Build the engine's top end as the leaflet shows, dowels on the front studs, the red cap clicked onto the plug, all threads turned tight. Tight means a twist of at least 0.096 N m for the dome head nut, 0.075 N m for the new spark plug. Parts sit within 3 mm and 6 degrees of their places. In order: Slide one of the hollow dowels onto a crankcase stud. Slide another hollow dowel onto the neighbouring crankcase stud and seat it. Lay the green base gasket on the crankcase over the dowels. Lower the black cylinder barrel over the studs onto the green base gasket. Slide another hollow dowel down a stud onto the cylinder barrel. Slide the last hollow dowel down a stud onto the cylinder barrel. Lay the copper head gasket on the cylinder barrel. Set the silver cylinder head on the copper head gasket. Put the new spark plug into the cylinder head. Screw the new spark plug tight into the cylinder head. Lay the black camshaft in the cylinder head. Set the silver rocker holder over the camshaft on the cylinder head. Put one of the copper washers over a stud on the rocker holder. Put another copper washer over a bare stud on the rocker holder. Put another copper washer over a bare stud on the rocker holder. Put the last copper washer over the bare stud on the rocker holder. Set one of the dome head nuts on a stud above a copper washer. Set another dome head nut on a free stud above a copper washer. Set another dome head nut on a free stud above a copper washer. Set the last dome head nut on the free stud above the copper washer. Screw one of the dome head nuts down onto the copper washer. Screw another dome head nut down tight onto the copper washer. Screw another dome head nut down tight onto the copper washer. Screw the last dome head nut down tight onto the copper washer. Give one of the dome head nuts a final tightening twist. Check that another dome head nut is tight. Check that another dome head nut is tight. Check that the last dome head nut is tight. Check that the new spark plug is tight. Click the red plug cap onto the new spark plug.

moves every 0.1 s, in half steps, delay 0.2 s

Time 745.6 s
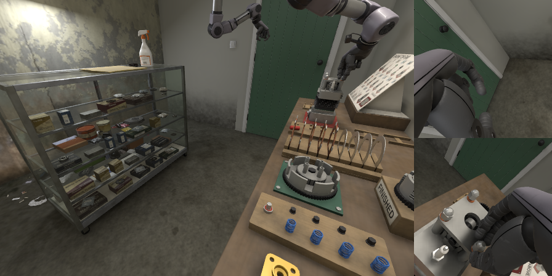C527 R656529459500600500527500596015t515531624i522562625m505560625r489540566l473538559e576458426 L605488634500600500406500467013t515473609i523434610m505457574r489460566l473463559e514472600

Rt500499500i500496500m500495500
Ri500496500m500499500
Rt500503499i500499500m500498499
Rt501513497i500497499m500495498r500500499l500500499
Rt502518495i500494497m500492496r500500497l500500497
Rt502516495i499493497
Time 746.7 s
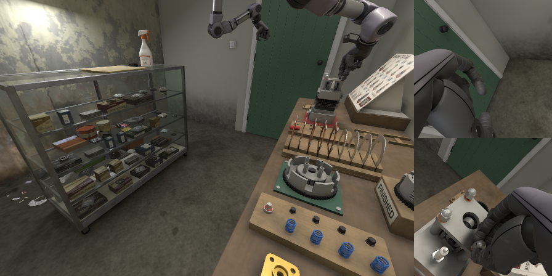C527 R657529459500600500541500591006t515535624i521558625m505554625r489540561l473538555e573458425 L606488634500600500406500467013t515473609i523434610m505457574r489460566l473463559e514472600

R499502502500598500500t502517494i499490496m500492496l500501498
R499500502500602500500t502520493i499490496m500491496r500501498l500501498
R499500502499608497500t502521492i499489496r500501498l500501498
R499500502497612497500
R501500503498612499500r500501499l500501499
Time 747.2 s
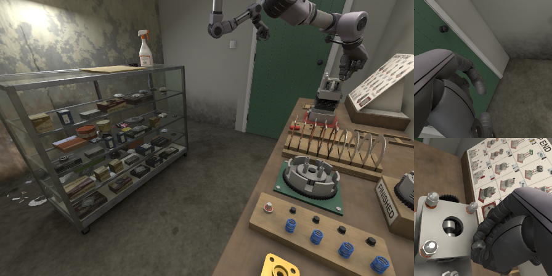C527 R657529459498600500593501536006t515535624i521558625m505554625r488541557l473539553e559463431 L605488634500600500406500467013t515473609i523434610m505457574r489460566l473463559e514472600

R503500503498616499500
R504500502498618499500
R504500502497618501500
R504500502497618501500
R504500502497614501500
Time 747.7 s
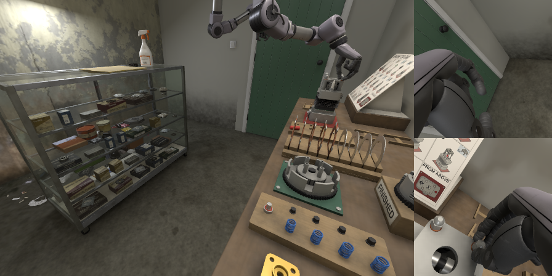C527 R657529459500600501576501435005t514535624i521558625m505554625r488542556l472540551e556473458 L605488634500600500406500467013t515473609i523434610m505457574r489460566l473463559e514472599

R504500502497616501500t505521492m500491495r500501500
R502500501497608501500
R503498499497590501500
R503498499499564502500
R504498500499530502500
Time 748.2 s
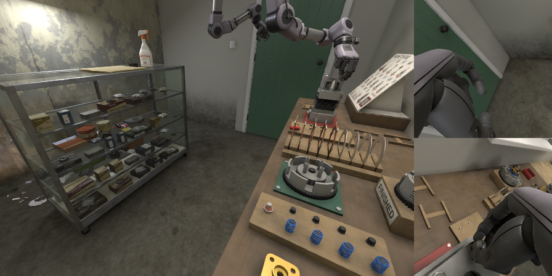C527 R657529459501600500484500401005t515535624i521558625m505554625r488543556l472540551e577473475 L605488634500600500406500467013t515473609i523434610m505457574r489460566l473463559e514472599

hold
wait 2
Rt502511497i500494498m500495498
R503500499502498501500t500501500i500499500m500499500
R503500499502496501500t500499500i500501500m500501500
R503500499500494500500
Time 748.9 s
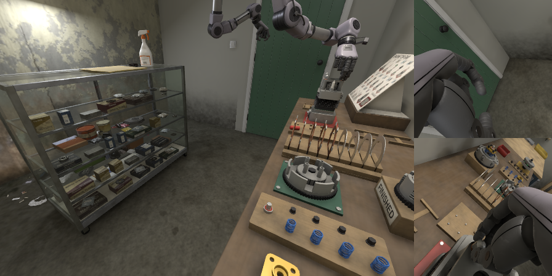C527 R657529459500600499464499407006t514535624i521558625m505554625r488543556l472540551e585470476 L605488634500600500406500467013t515473609i523434610m505457574r489460566l473463559e514472600

R502500501500486500500t500500499i500501500m500501500
R502500501499474502500t500500499i500501500m500501500
R502500501500452500500t501496500i501505500m500505500
R502500501500434500500t501492500i501508500m500512499r500498504l500499504
R500500500500418500500t501494501i501506500m500512499r500499505l501498505
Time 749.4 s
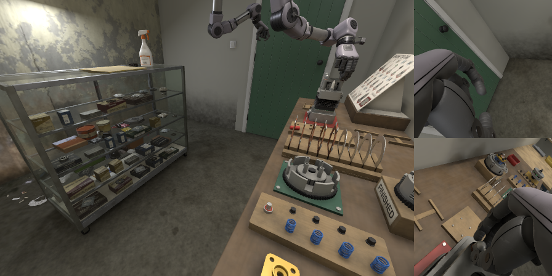C527 R657529459499600500480500402011t514533624i522560625m505557626r488543556l472540551e583471476 L605488634500600500406500467013t515473609i523434610m505457574r489460566l473463559e514472600

R499500502502402501500t500498500m500507499r500499505l501498506
R497500501500396500500m500501500r500499505l500499504
R498500499501398498500t500501500m500498501r500499504l500500503
R498500499503398499500r500499504
R498500499502398501500l500500501
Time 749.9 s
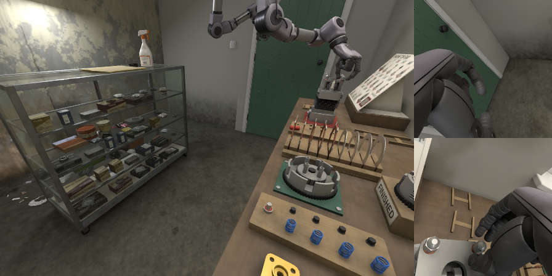C527 R657529460499600499560500420025t515527624i522567625m505568625r489541563l473538558e564474468 L605488634500600500406500467013t515473609i523434610m505457574r489460566l473463559e514472600

R498500499503396499500m500499500
R498500499503396499500
R498500499503398499500
R500500500502398501500
R499500497502396501500
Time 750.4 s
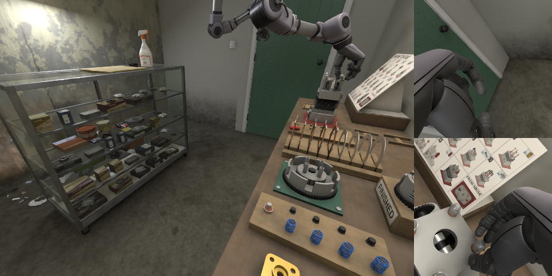C527 R657529460499600499599501512024t515527624i522567625m505566626r489540566l473538559e554468441 L605488634500600500406500467013t515473609i523434610m505457574r489460566l473463559e514472600

R499500497504398502500
R498500499504400502500
R500498500504398502500
R501498498503410503500
R500496500503422503500
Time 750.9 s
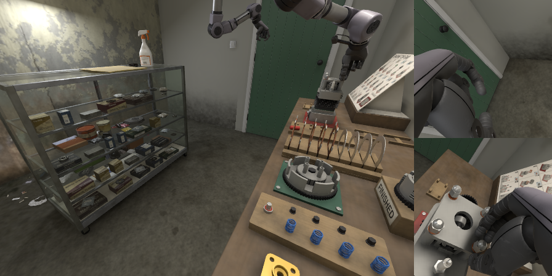C527 R656529459500600499548501587024t515527624i522567625m505566626r489540566l473538559e570458425 L605488634500600500406500467013t515473609i523434610m505457574r489460566l473463559e514472600

R500496500504454502500
R500498500502484501500
hold
hold
Rt500502500i500498500m500498500
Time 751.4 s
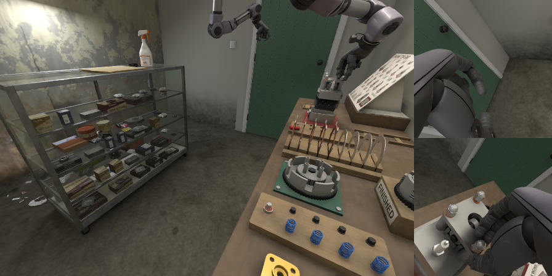C527 R657529459500600500514500599024t515527624i522567625m505566626r489540566l473538559e579458428 L605488634500600500406500467013t515473609i523434610m505457574r489460566l473463559e514472599

Rt500505500i500495500m500494500
hold
Rt500505500i500495500m500494500
Rt500504500i500495500m500494500
Rt500504500i500495500m500494500
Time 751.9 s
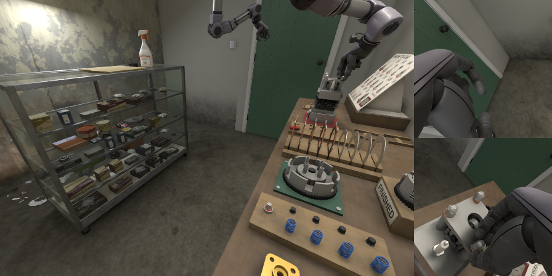C527 R657529459500600500514500599015t515532624i522562625m505561626r489540566l473538559e579458428 L605488634500600500406500467013t515473609i523434610m505457574r489460566l473463559e514472600

Rt500500499i499495500m500494500
Rt500504499i500497499m500498499
Rt501513496i500494498m500495497r500500498l500500498
Rt502521493i499491496m500492495r500500497
Rt503522492i499489496m500491495l500500497
R499500502499508502500i499488496m500490495r500500497
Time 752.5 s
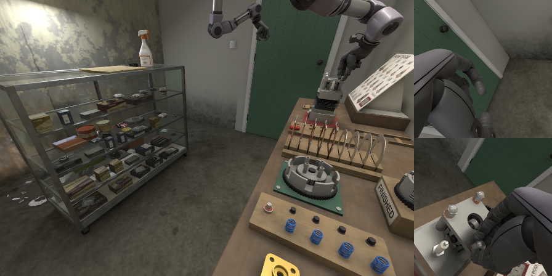C527 R657529459500600500514500599007t515535624i521558626m505555626r489541565l473538558e579458428 L605488634500600500406500467013t515473609i523434610m505457574r489460566l473463559e514472600

R499500502499522502500r500500497l500500498
R499502502500544500500l500500498
R499502502500566500500t503521492r500500497l500500498
R497502501498584499500
R499502502498598499500m500492496r500501497l500501498
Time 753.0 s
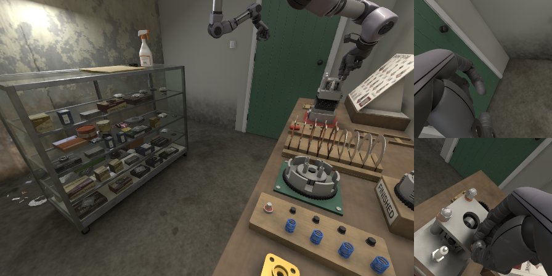C527 R657529459499600500543501590006t515535624i521558626m505554625r489541560l473538555e572458425 L605488634500600500406500467013t515473609i523434610m505457574r489460566l473463559e514472600

R498502504501606498500
R498502504501604498500
R500500504499606497500i499488495r500501498l500501498
R501502503498604499500
R501502503498604499500
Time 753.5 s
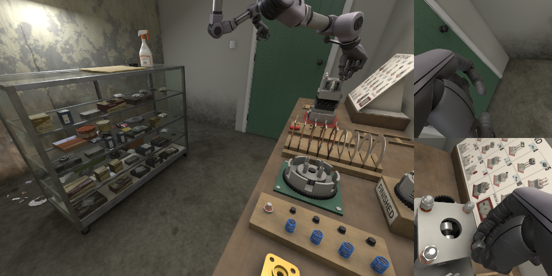C527 R657529459499600500596501527005t514536624i521558626m505554625r488542557l473539553e557464433 L605488634500600500406500467013t515473609i523434610m505457574r489460566l473463559e514472600

R503500503498606499500
R503500503498606499500
R504500502498604499500
R504500502497604501500t505521492r500501500l500501500
R504500502497606501500
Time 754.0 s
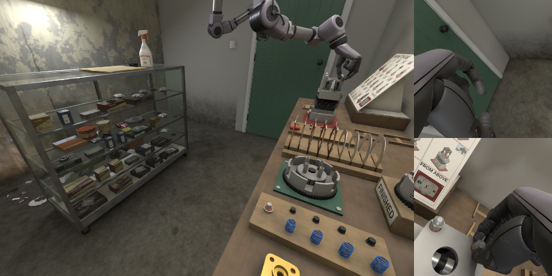C527 R657529459499600501570501429005t514535624i521557625m505554625r488542556l472539551e559474462 L605488634500600500406500467013t515473609i523434610m505457574r489460566l473463559e514472599

R504500502498606499500
R504500502498602499500
R504500500497592501500
R504498500499578502500
R504498500500546500500
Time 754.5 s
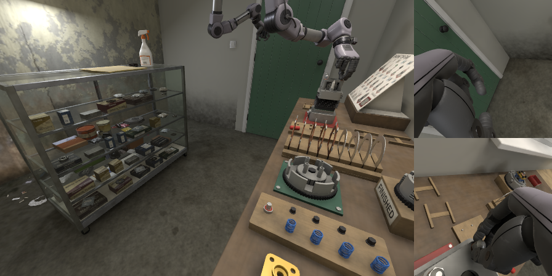C527 R657529459500600500484500401005t514535624i521558625m505554625r488543556l472540551e580472475 L605488634500600500406500467013t515473609i523434610m505457574r489460566l473463559e514472599

hold
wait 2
Rt503511497i499494498m500496498
R503500499500498500500t501500500i500499500m500499500
R503500499500496500500t500499500i500501500m500501500
R503500499500494500500
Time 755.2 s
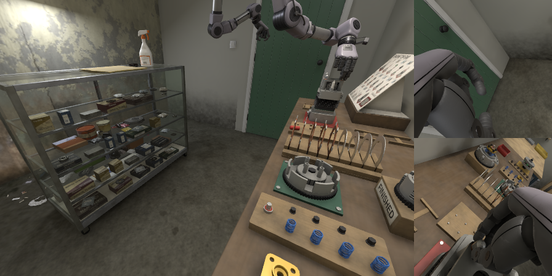C527 R657529459500600500464500407006t514535624i521558625m505554625r488543556l472540551e586470476 L605488634500600500406500467013t515473609i523434610m505457574r489460566l473463559e514472600

R504500500500486500500t500500499i500501500m500501500
R502500501500474500500t500500499i500501500m500501500
R502500501500454500500t500496500i500505500m500505500
R502500501500432500500t501492500i501507500m500512499r500498505l500498504
R502500501501412498500t501494501m500512499r500499505l501497505
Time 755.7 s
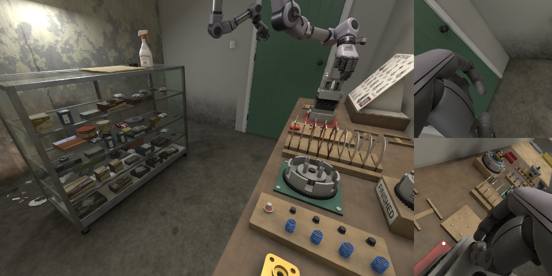C527 R657529459499600500476500403010t514533624i522560626m505557626r488543556l472540551e583471476 L605488634500600500406500467013t515473609i523434610m505457574r489460566l473463559e514472600

R497502501503396499500t501497500m500507499r500499505l501498506
R496500498500386500500m500501500r500499505l500499505
R498500499500386500500t500501500m500498501r500499505
R499500502503386499500r500499504
R497500501503388499500
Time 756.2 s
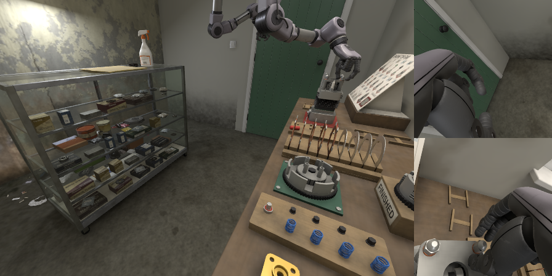C527 R657529459499600500556500417026t515527624i522567626m505569625r488541562l473538558e563474467 L605488634500600500406500467013t515473609i523434610m505457574r489460566l473463559e514472600

R498500499503386499500m500499500
R498498499503386499500
R499498497503386499500
R498500499504390502500i500499500
R500500500504394502500
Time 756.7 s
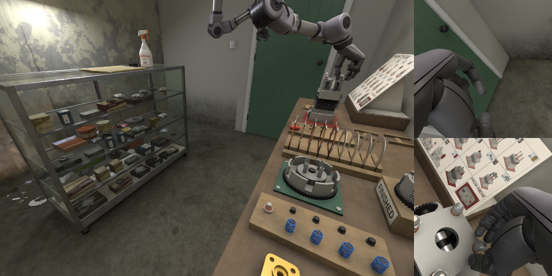C527 R657529460499600498598501520025t515527624i522567626m505566626r489540566l473537559e556466436 L605488634500600500406500467013t515473609i523434610m505457574r489460566l473463559e514472600

R499500497504394502500
R498500499504402502500
R498498499504418502500
R497498501504448502500
hold
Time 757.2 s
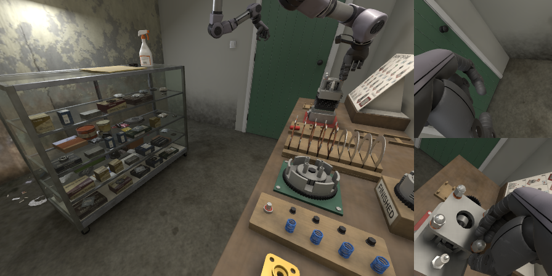C527 R657529459501600499541501591024t515527624i522567626m505566625r489540566l473537559e574458426 L606488634500600500406500467013t515473609i523434610m505457574r489460566l473463559e514472599

hold
R500500500
R502500501499500502500t500501500i500497500m500498500
R500500500t500504500i499494500m500495500
Rt500505500i499493500m500495500
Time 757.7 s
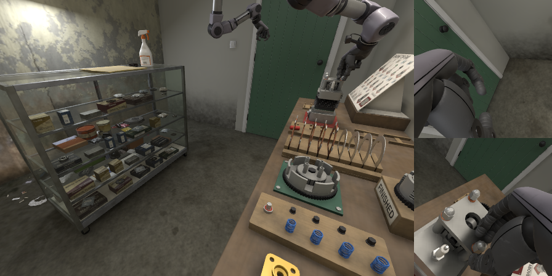C527 R656529459500600500526500597024t515527624i522567626m505566625r489540566l473537559e576458426 L605488634500600500406500467013t515473609i523434610m505457574r489460566l473463559e514472600

Rt500505500i499493500m500494500
Rt500504500i499493500m500494500
Rt500504500i499493499m500494500
Rt500499500i500498499m500494500
Rm500496500
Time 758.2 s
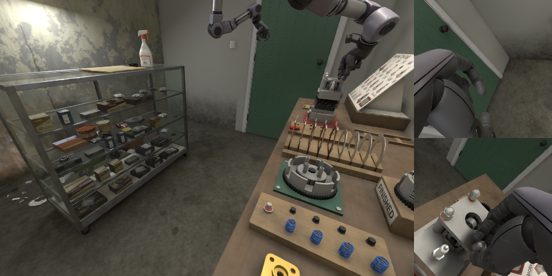C527 R656529459499600500525500597011t515532625i521558626m505559626r489540566l473537559e577458427 L605488634500600500406500467013t515473609i523434610m505457574r489460566l473463559e514472600

Rt501509498i499493498m500497498
Rt502516495i499489497m500494496r500500497l500500498
Rt502517495i499488497m500493496
R500500500500508500500i499488496r500500497l500500497
R500500500500518500500t502515495r500500497
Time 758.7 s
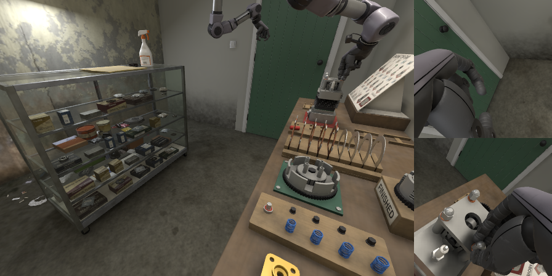C527 R656529460499600500525500597007t515534624i521557626m505555625r489540564l473537558e577458427 L605488634500600500406500467013t515473609i523434610m505457574r489460566l473463559e514472600

R500500500500540500500m500494497l500500498
R501502498498562499500m500495497r500500497l500500498
R498502499498582499500t503518494i499488495m500494497r500501497l500500498
R500502500498596499500t503519493i499486494m500493496l500501498
R500502500498606499500t503521492i499485494m500492496r500501497l500501498
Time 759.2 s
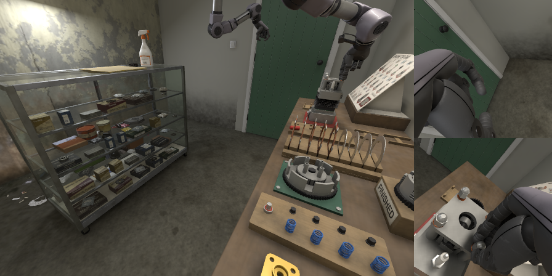C527 R657529460499600499558501581006t514534624i521557627m505554625r489541560l473537555e566459426 L605488634500600500406500467013t515473609i523434610m505457574r489460566l473463559e514472600

R499500502498612499500r500501498l500501498
R499500502499614497500m500493496l500501498
R499500502498614499500r500501499
R501500503498614499500
R501500503498618499500
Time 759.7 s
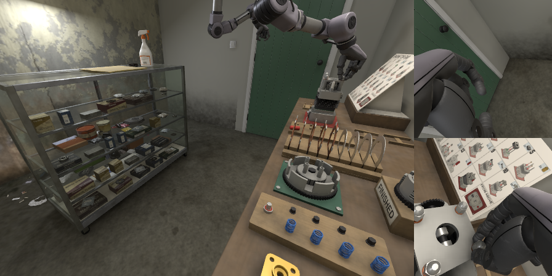C527 R657529459499600500600501504006t514534624i521557626m505554625r488542556l473539552e554468442 L605488634500600500406500467013t515473609i523434610m505457574r489460566l473463559e514472599

R501500503497608501500
R501500503497592501500
R501500503497562501500
R501500503497530501500
Rt505521493i499484494m500493497l500501499
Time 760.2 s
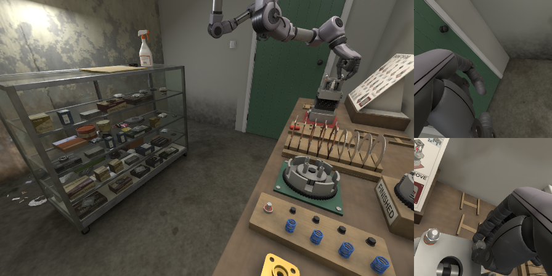C527 R657529459500600500553500416006t513535624i521557626m505555625r488543556l472539551e563474468 L605488634500600500406500467013t515473609i523434610m505457574r489460566l473463559e514472599

Rt505517494i499486494m500494498
Rt505514496i499487495m500496499
Rt502507498i499493498m500498499
Rt499500500i500500501m500500499l500499501
R501500503502498501500i500501500m500501500
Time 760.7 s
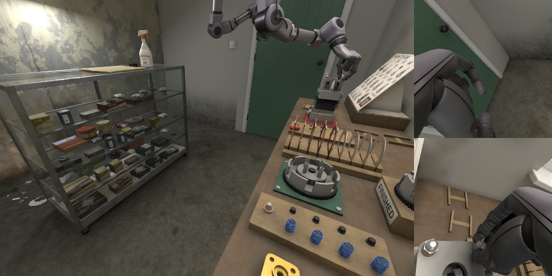C527 R657529459500600499547499412006t514534624i521557626m505555625r488543556l472540550e564474469 L605488634500600500406500467013t515473609i523434610m505457574r489460566l473463559e514472600

R502500501502496501500t499500500
R502500501500490500500t500499500i500500499m500501500
R501500503500480500500i500501499
R499500502500464500500t501495499i500505499m500506499
R500502500500444500500t501493500i501511499m500510500r500498505l500499504
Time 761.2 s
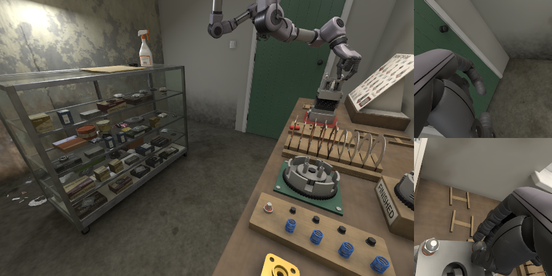C527 R657529460500600500552500415011t513532625i521559627m505557625r488543556l472539551e563474467 L605488634500600500406500467013t515473609i523434610m505457574r489460566l473463559e514472600

R500500500500424500500t501495500i501508500m500511500r500497506
R498500499502406501500t501498500i500504500m500506500r500497507l500498505
R496500498502396501500i500499500m500501500r500499505l500499505
R498500499502394501500m500498500r500500504
R498498499503392499500
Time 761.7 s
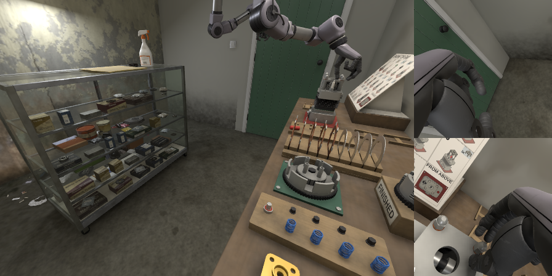C527 R657529460499600499594501465026t514527624i522568626m505568625r489539563l473537556e554472451 L605488634500600500406500467013t515473609i523434610m505457574r489460566l473463559e514472600

R499498497503394499500
R499500497502394501500
R501500498502394501500
R498500499504402502500
R496500498504414502500
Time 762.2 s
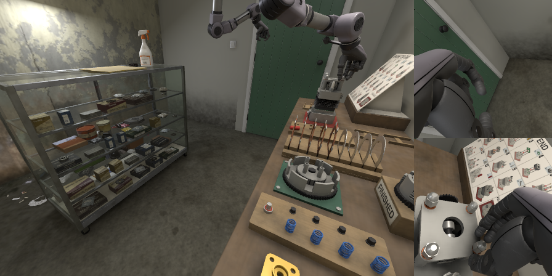C527 R657529459500600498581501559025t515527624i522567626m505566625r489540566l473537559e563461428 L605488634500600500406500467013t515473609i523434610m505457574r489460566l473463559e514472600

R498498499504438502500
R500498500502468501500
hold
hold
hold
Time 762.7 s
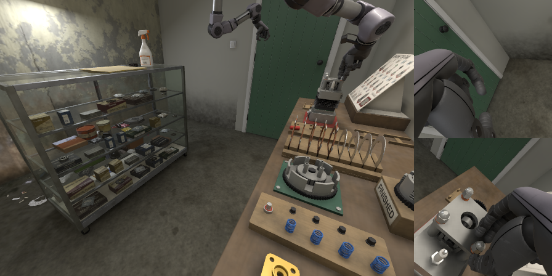C527 R657529460500600500537500593025t515527624i522567626m505566625r489540566l473537559e574458425 L605488634500600500406500467013t515473609i523434610m505457574r489460566l473463559e514472599

R500500500499490502500
R498500499499480502500
R500500500502484501500
hold
hold
